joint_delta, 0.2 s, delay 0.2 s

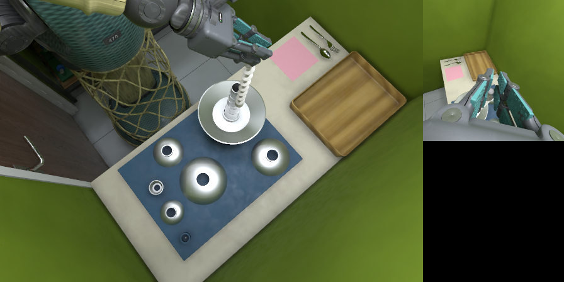R joints 162 15 48 119 132 12 25, 608 174 655, 48 61 -63, 79 -61 1, 13. Torso joints 752. Camera 780 -78 1116, -18 15 -97, 63 78 0

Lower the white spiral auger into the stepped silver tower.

R500509556511504521501487
